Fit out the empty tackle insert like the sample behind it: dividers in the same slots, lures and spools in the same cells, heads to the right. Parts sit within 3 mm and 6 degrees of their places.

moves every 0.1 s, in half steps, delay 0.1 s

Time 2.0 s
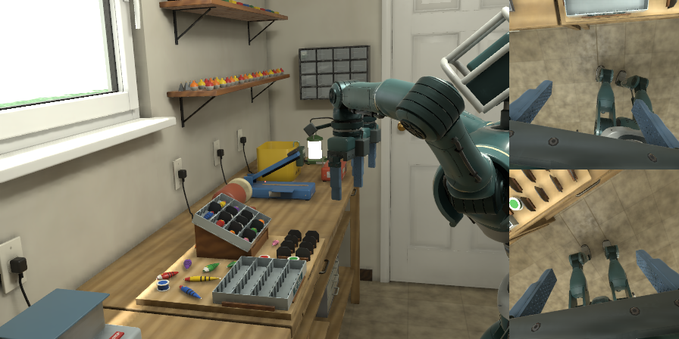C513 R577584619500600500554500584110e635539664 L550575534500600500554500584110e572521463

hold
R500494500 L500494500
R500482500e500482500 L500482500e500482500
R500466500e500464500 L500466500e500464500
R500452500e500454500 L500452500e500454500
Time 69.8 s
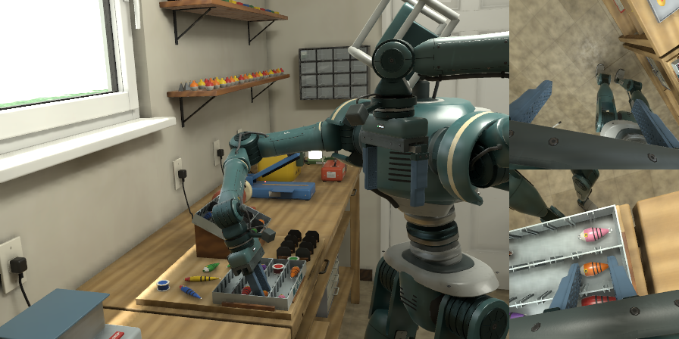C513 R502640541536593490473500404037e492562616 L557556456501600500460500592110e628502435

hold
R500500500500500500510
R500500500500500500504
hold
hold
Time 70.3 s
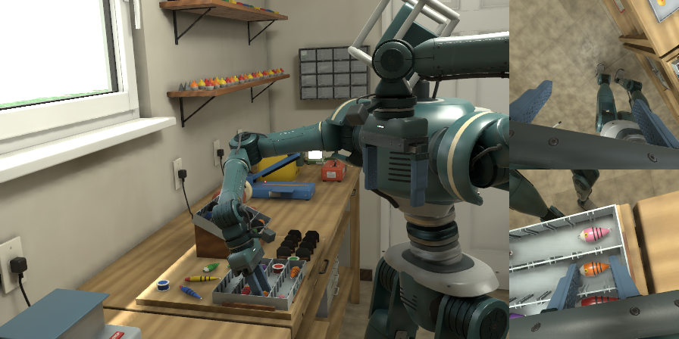C513 R502640541536593490473500404041e492562616 L557556456501600500460500592110e628502435

R500500500498500509500
R498498498493500528500
R498496498484504544500
R499494496472506555500
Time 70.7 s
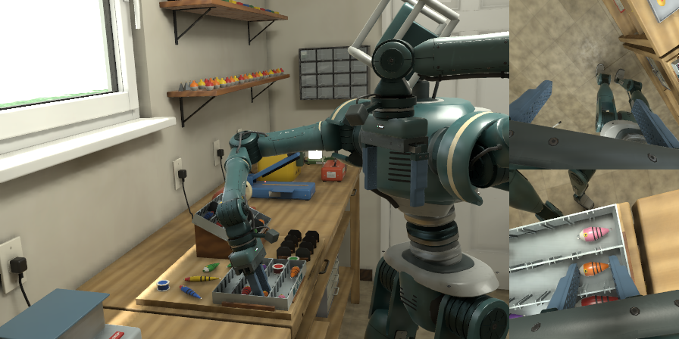C513 R502640541519597485473490404041e492560620 L557556456501600500460500592110e628502435

R498492492465508550500
R498490488464506536500
R498492490472504524500
R497496495484502511500
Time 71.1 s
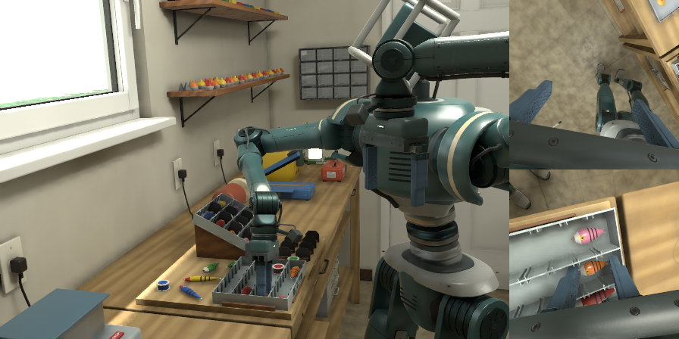C513 R502638539492593463475462411041e497562630 L557556456501600500460500592110e628502435

R497492496
R498480498e498484502
R500464500e499478504
R500448500e500472508
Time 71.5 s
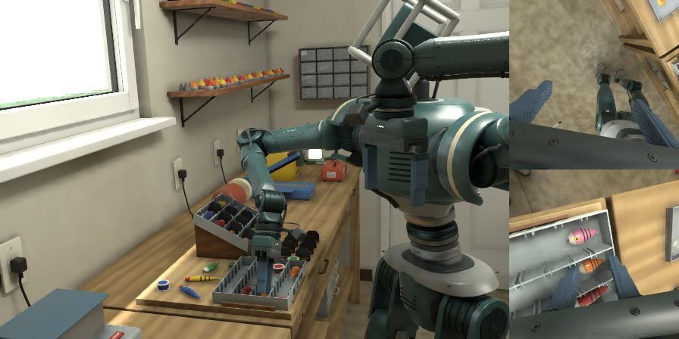C513 R501635539489591459476458413041e497560632 L557556456501600500460500592110e628502435

R498450500e501476506
R492472502e501484506
R473492509504500499500e501484506
R439502522512500498500
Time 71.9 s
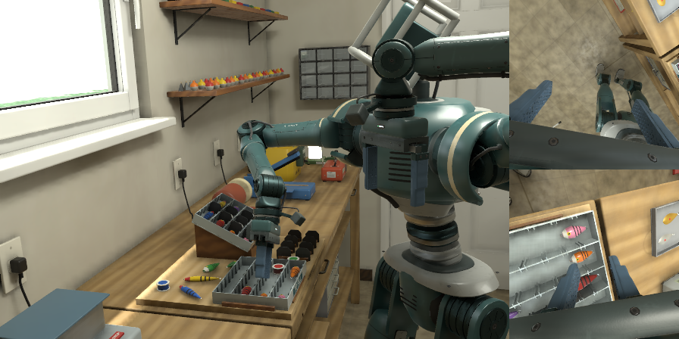C513 R500627539489591460476458412041e497555633 L557556456501600500460500592110e628502435

R411502532517500495503
R390502540521500494500
R380502544521500494500
R376502545523500493500
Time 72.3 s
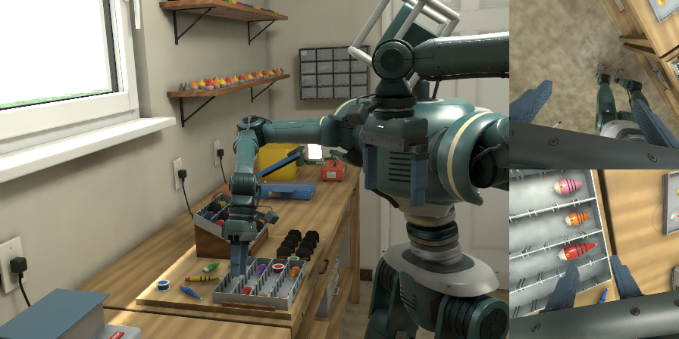C513 R477627548493596473474473407044e497552632 L557556456501600500460500592110e628502435

R378502545523500493500
R378504543524500495500
R380514544524500495500
R386530543522500496500
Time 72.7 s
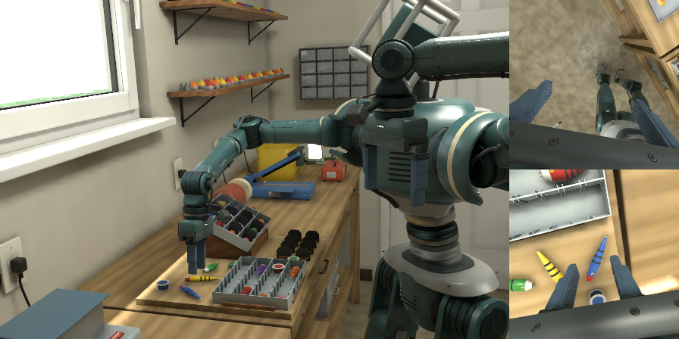C513 R453628556497599488474488404044e492553622 L557556456500600500460500592110e628502435

R405536535518500496500
R437530523514500499500
R469520510
R491510504502500502500
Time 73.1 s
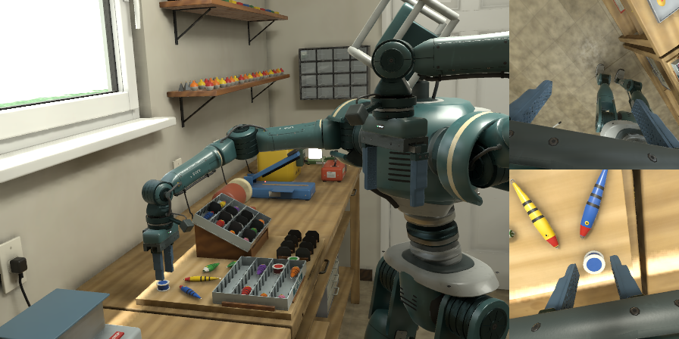C513 R436634563500600500474500404044e490557609 L557556456501600500460500592110e628502435

hold
R500500500
hold
R500504500
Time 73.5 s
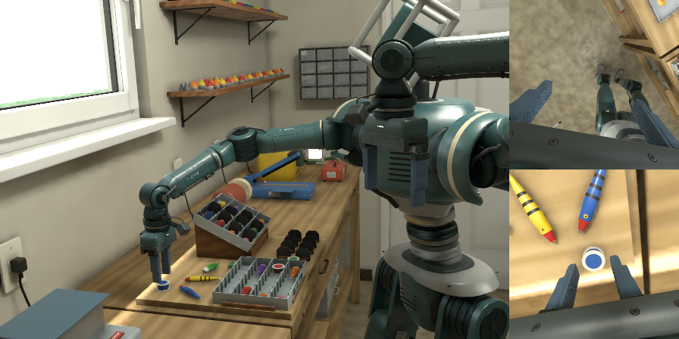C513 R435635563500600500474500404044e490557609 L557556456501600500460500592110e628502435

R500512500
R500522500502500500500
R500530500
R500528500
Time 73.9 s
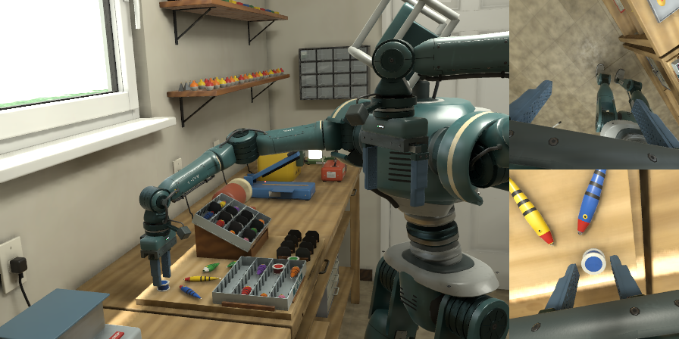C513 R435639563500600501473501404044e490560608 L557556456501600500460500592110e628502435

R500518500
R500508502
hold
R500500500500500500460
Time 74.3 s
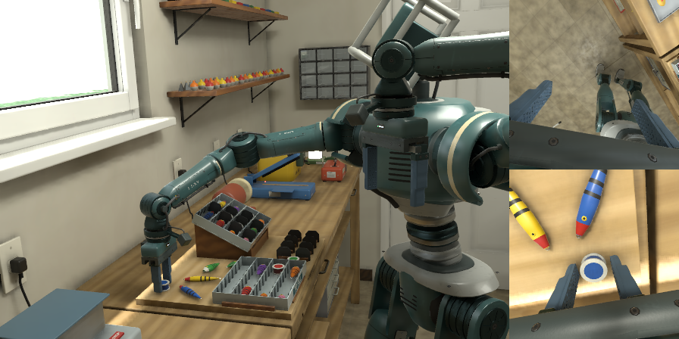C513 R436641563500600501474501404044e490561607 L557556456501600500460500592110e628502435

R500500500500500500460
R500500500500500500460
hold
hold
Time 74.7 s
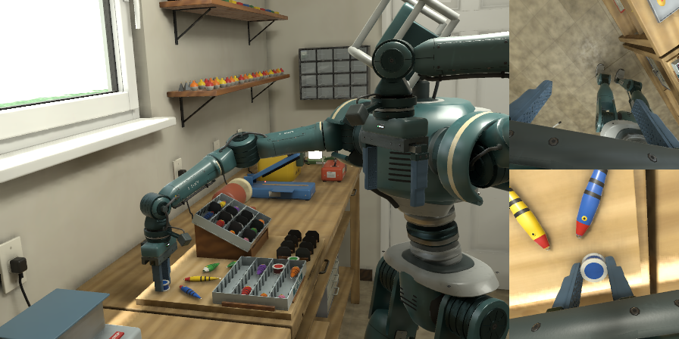C513 R436641563500600501474501404032e490561607 L557556456501600500460500592110e628502435

hold
R500494500
R500480500
R508458498
R529436494e500454533
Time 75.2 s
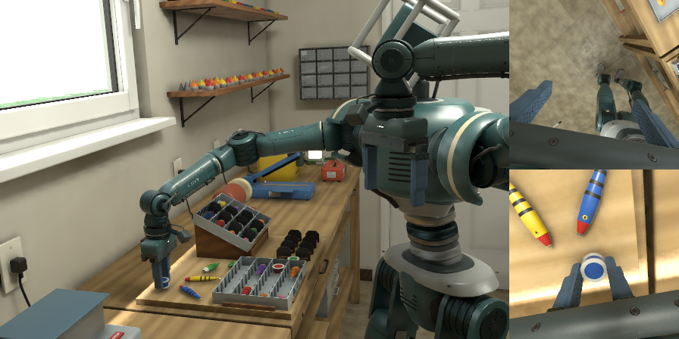C513 R437635563500600501474500404032e490558609 L557556456501600500460500592110e628502435

R557434491
R593458487
R617484483
R625496481
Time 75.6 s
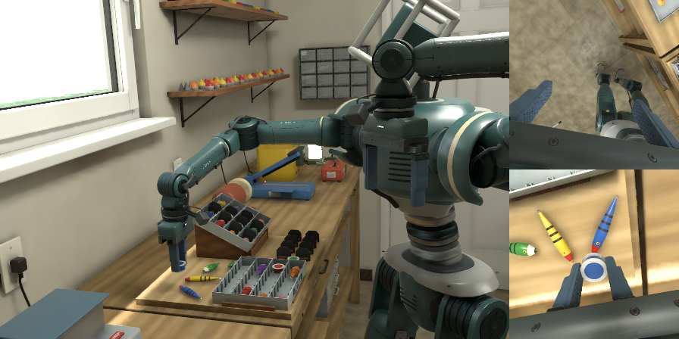C513 R454627560499600501474500404032e492550620 L557556456501600500460500592110e628502435

R627500481
R627502481
R629502480e504492507
R626502479e499490494
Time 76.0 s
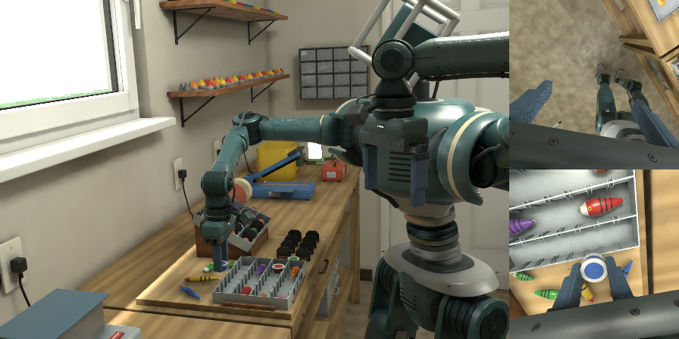C513 R485627555500600501473500404032e494548626 L557556456501600500460500592110e628502435

R616508481e495504485
R595518485e493510483
R567526491
R536526495
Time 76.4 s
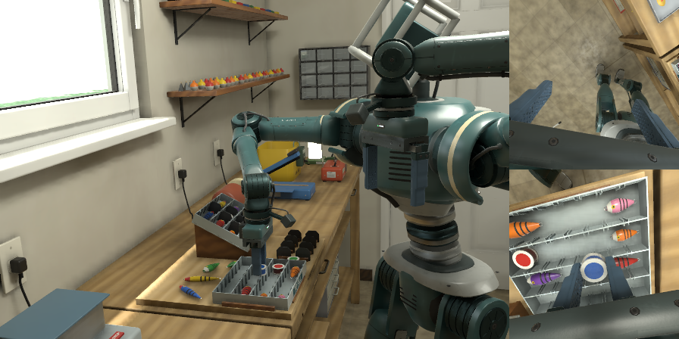C513 R503631553500600501474501404032e493549622 L557556456501600500460500592110e628502435

R512518498
hold
hold
hold
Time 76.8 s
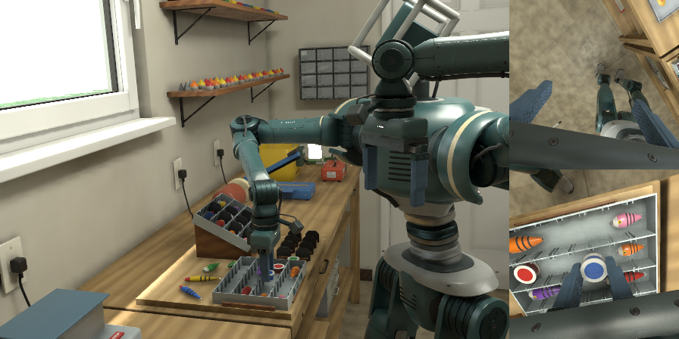C513 R504633553500600501473501404032e492551621 L557556456501600500460500592110e628502435

R498500498
R498504498
R498508500
R500510502
R500510500
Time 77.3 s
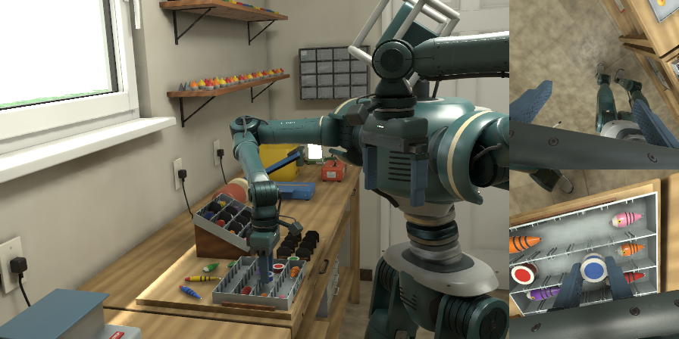C513 R504634553500600501474501404032e492552621 L557556456501600500460500592110e628502435

R500510500
R500510500
R500512500
R500512500
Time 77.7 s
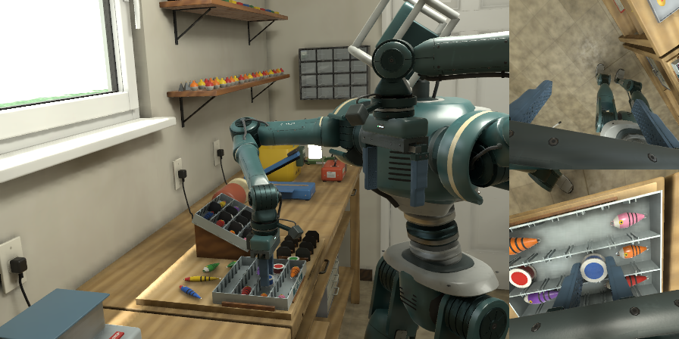C513 R504636553501600501474501404032e492553621 L557556456501600500460500592110e628502435

R500510500
R500510500
R500512500
R500512500
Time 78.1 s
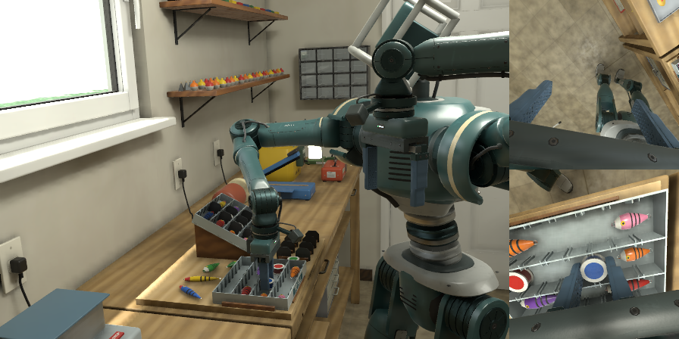C513 R504639553500600501473501404032e492554620 L557556456501600500460500592110e628502435

R500510500
R500508500
hold
R500500500
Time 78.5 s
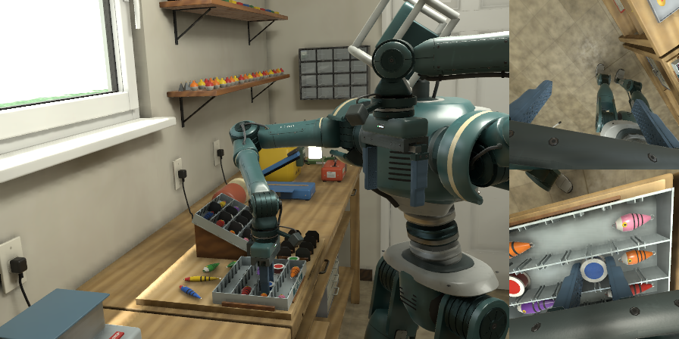C513 R504640553500600501474501404032e492555620 L557556456501600500460500592110e628502435

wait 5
R500500500500500500510
R500500500500500500509
hold
hold
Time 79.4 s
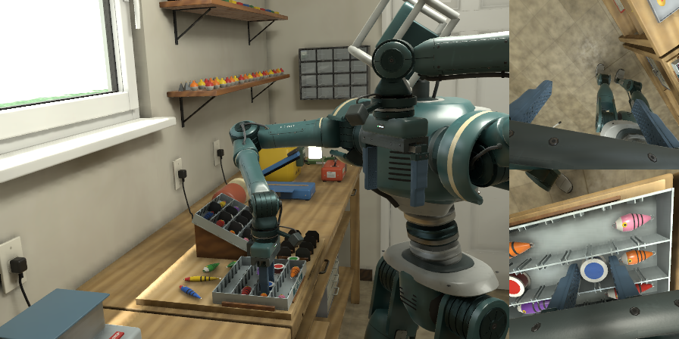C513 R504640553500600501473501404041e492555620 L557556456501600500460500592110e628502435

hold
R500490500
R500474500
R500458500
R500450500
R486460501500492500500
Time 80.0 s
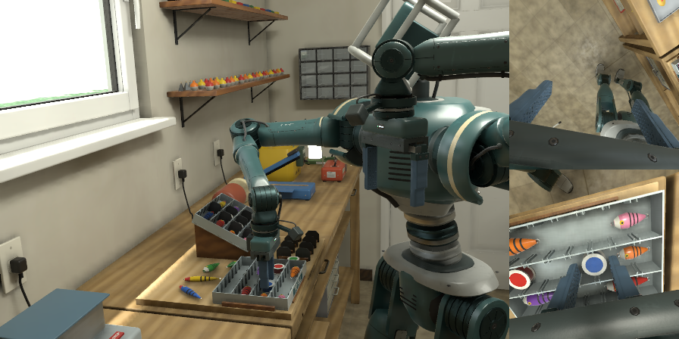C513 R504634553500600501474501404041e493551622 L557556456501600500460500592110e628502435

R467482500500482500540
R439496500500466500540
R410500500500448500540
R392500499500438500540e496494493
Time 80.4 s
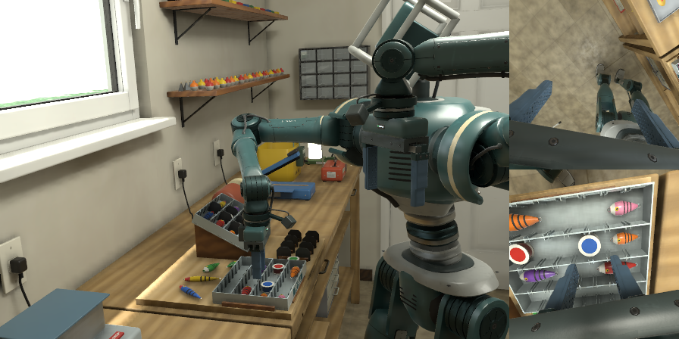C513 R494630553500600500492500400054e493550623 L557556456501600500460500592110e628502435

R388500500500434500540e497496484
R386500500498432500535e494498481
R388500500498434502500
R398506500500440502500
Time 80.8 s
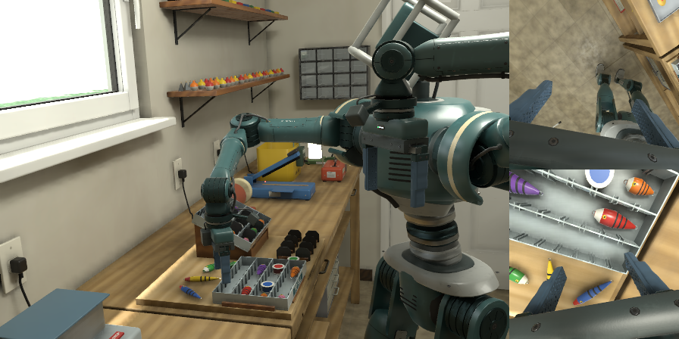C513 R469630553500600500540499408090e492549619 L557556456501600500460500592110e628502435

R421520502500452502500
R453522499500470502500
R480520500500486502500
R496514501
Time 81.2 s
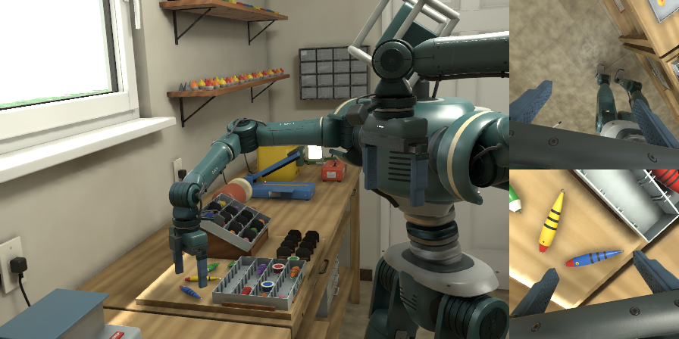C513 R455633553500600500565500424102e490553613 L557556456501600500460500592110e628502435

R500506500
hold
hold
R500510500
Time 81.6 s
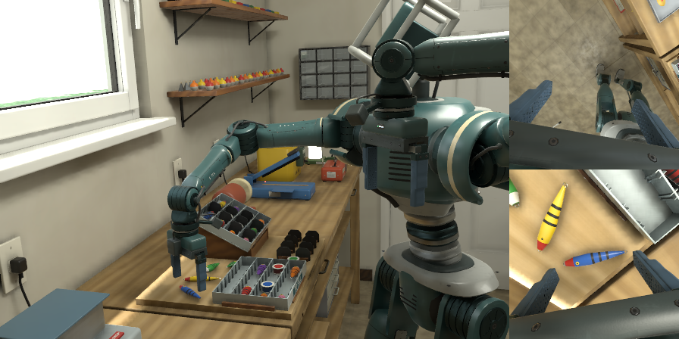C513 R455635553499600500565500424102e490553613 L557556456501600500460500592110e628502435

R500520500500500498500
R500528500
R500530500
R500524500
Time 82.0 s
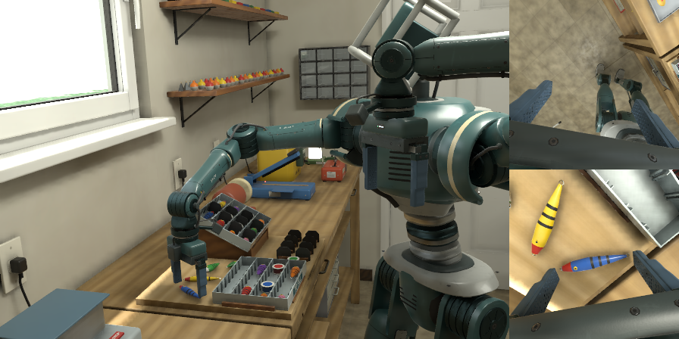C513 R455640553500600500565500424102e490556612 L557556456501600500460500592110e628502435

R500512500
R500504500
R500502500500500500460
R500500500500500500460
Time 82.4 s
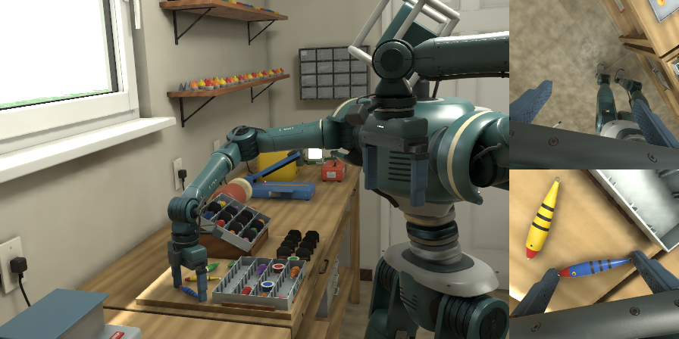C513 R455642553500600500565500424099e490557612 L557556456501600500460500592110e628502435

R500500500500500500460
R500500500500500500460
R500498500500500500490
R500484500500500500490
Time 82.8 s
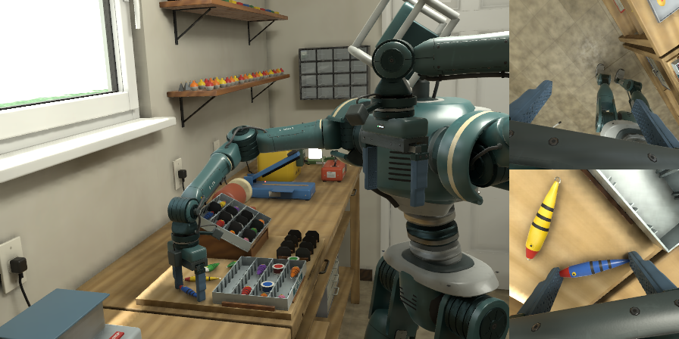C513 R455641553500600500565500424091e490557611 L557556456501600500460500592110e628502435

R502468500500502500490
R510448500500512500500
R523438502500526500500
R539456500500544500500
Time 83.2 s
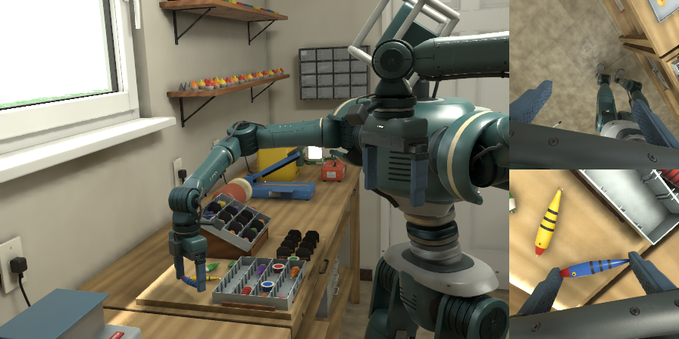C513 R457632553500600500558500418091e491552615 L557556456501600500460500592110e628502435

R553482502500558500500
R562496502500568500500e506486519
R564500502500572500500e506484519
R564502502500570498500
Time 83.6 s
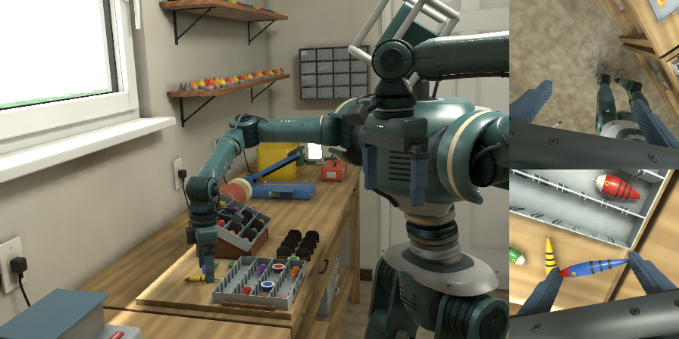C513 R470629553499600500514500401091e492549620 L557556456501600500460500592110e628502435

R559502500502566498500
R545508501502552498500
R529516502500534500500
R516518501500518500500
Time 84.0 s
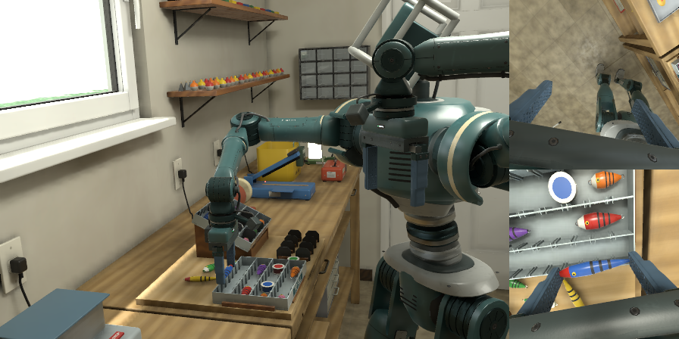C513 R480631553500600500476500403091e493549622 L557556456501600500460500592110e628502435

R504516499
R500510498
hold
hold
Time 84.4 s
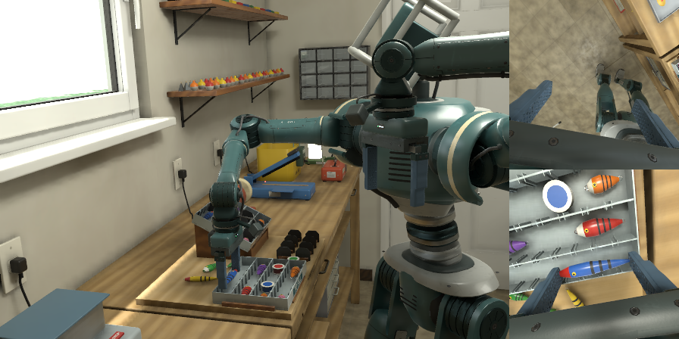C513 R480633553500600500473500404091e492550621 L557556456501600500460500592110e628502435

hold
R500502500
R498504500
R498508500
R500510500
R500512500
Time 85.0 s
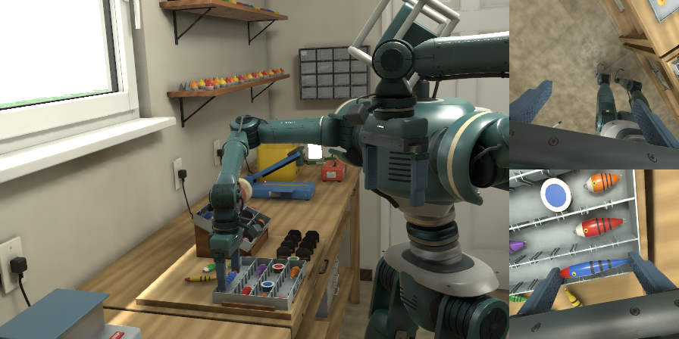C513 R480635553500600500473500404091e492551621 L557556456501600500460500592110e628502435

R500510500
R500510500
R500510500
R500512500
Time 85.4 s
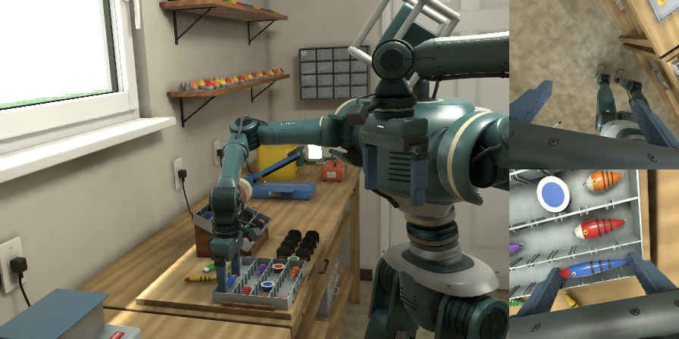C513 R480637553500600501473501404091e492552620 L557556456501600500460500592110e628502435

R500512500
R500510500
R500510500
R500510500
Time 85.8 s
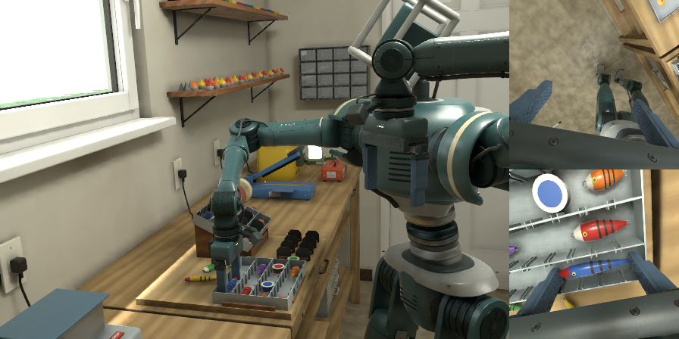C513 R480640553500600501473501404091e492553620 L557556456501600500460500592110e628502435

R500510500
hold
hold
hold
R500502500500500500510
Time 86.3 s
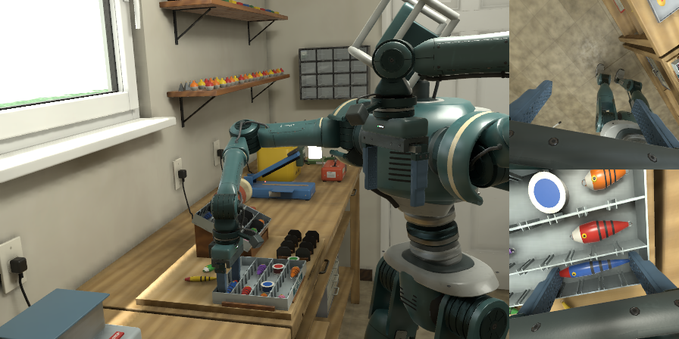C513 R480641553500600500473500404091e492554620 L557556456501600500460500592110e628502435

R500502500500500500504
hold
hold
hold
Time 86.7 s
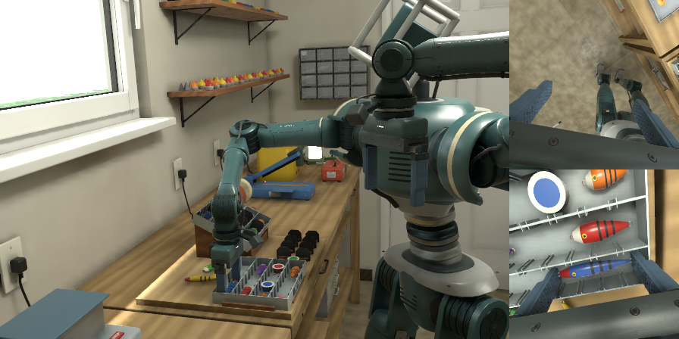C513 R480641553500600501473500404095e492554620 L557556456501600500460500592110e628502435

hold
R500496500496500501500
R500492500490500502500
R500488498483500505500
R500486498475500507500
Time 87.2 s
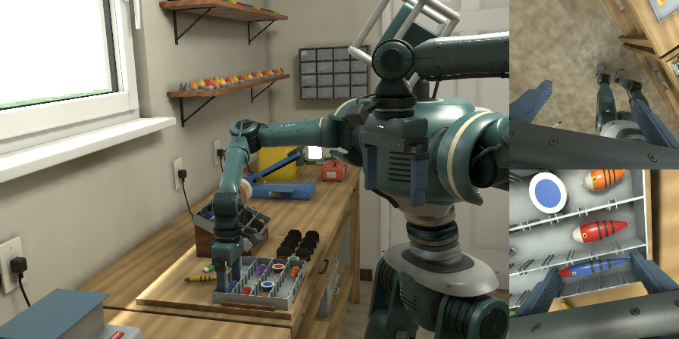C513 R480640553498600493473493404095e493554624 L557556456501600500460500592110e628502435

R500486498473500507500
R500488498473500507500
R499492496480500504500
R497496496490500502500
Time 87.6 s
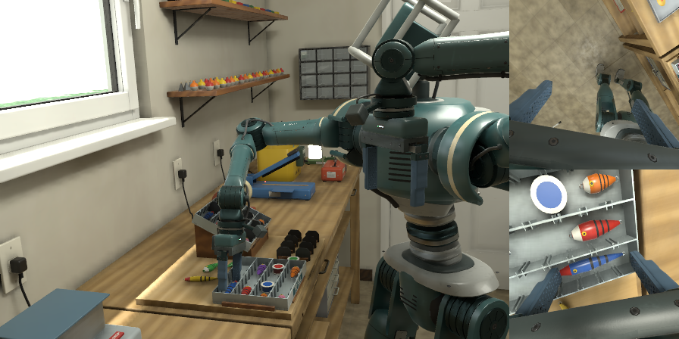C513 R480637552493597475474474407095e497555634 L557556456501600500460500592110e628502435

R500490498
R500478500
R500454500e504478509
R500428500e505466513
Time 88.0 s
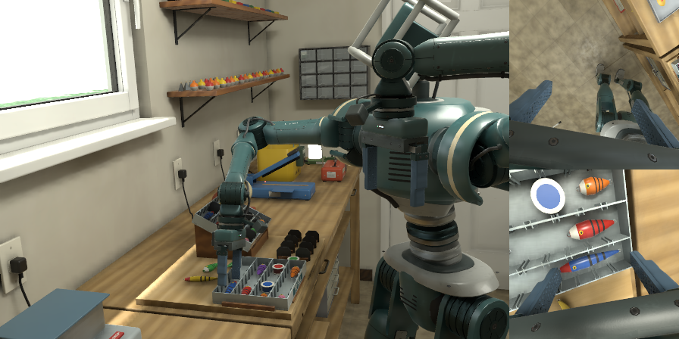C513 R480632552493596474474473407095e498553635 L557556456501600500460500592110e628502435

R494418511502504502500e510462518 Le500498500
R486422531508510500500
R474442562517518503477
R460472596527528505500
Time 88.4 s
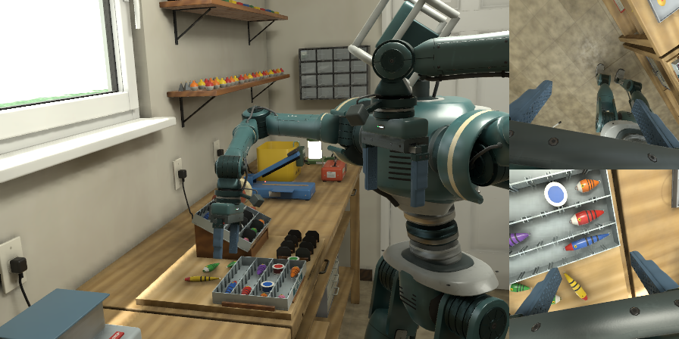C513 R477616559490598481468478408091e501545640 L557556456501600500460500592110e628501435

R450492618534536507500
R447500625535538511500e519492525
R455502609531532512500e516494521
R467502580522522510500e511498512
